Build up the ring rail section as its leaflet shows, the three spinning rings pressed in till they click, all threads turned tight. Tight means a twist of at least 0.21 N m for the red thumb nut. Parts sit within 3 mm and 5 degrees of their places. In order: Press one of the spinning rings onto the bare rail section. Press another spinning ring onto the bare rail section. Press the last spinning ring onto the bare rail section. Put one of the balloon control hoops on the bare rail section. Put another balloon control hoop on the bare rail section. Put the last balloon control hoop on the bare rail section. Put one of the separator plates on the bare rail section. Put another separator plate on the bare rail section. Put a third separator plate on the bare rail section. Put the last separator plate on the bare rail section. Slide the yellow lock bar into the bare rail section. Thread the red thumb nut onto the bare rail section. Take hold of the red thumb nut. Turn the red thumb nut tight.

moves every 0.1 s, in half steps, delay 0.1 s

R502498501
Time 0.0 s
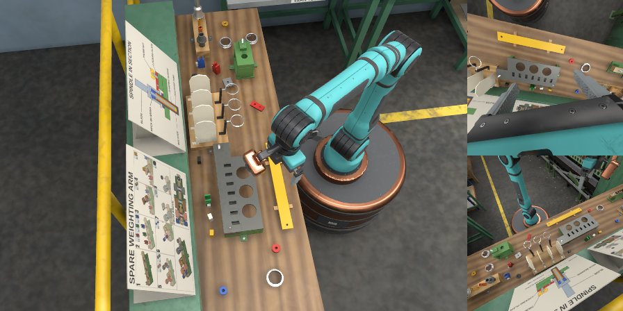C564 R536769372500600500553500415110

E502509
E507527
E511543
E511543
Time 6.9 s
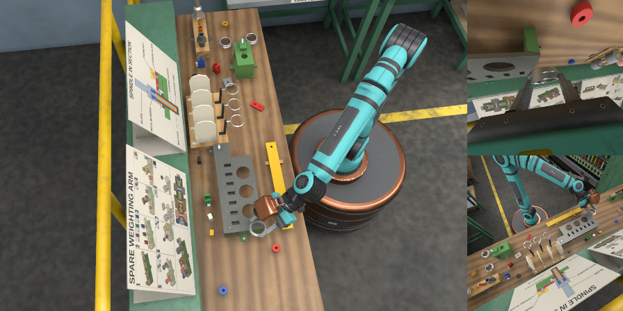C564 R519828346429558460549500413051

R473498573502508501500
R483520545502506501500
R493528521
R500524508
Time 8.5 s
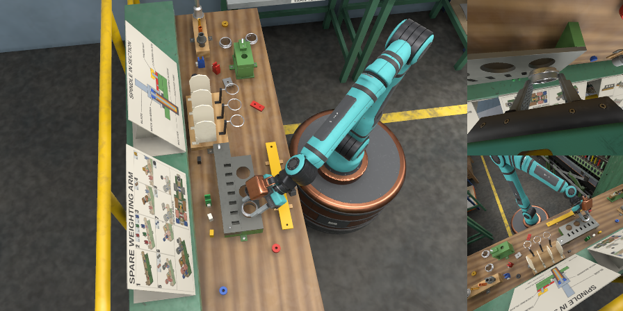C564 R513830361427559464544500410051

R502516501499502502500
R502520501
R502518501
R502516501
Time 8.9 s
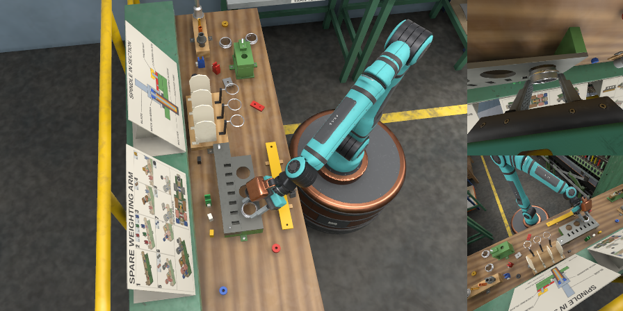C564 R513834361427558465543500410051

R502516501
R502516501
R501518502
R501524502
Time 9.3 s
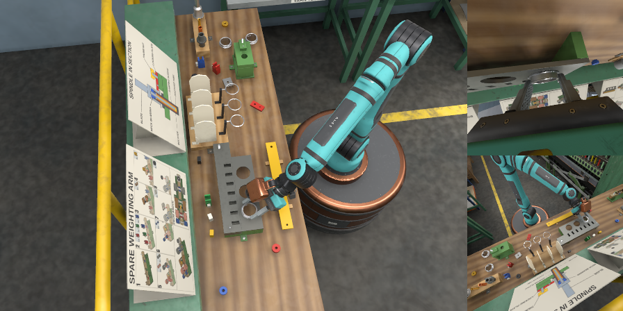C564 R513835361426557465543500410051

R502526501
hold
hold
R502518501
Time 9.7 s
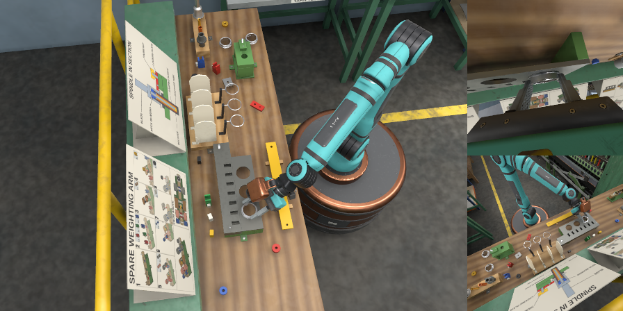C564 R513836361425556464543500410051

R502510501
R502504501
R502498501
R502494501
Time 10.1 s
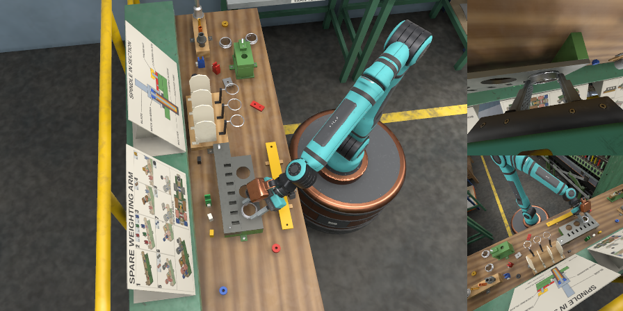C564 R513836361426557465543500410051

R502492501
hold
hold
R502494501
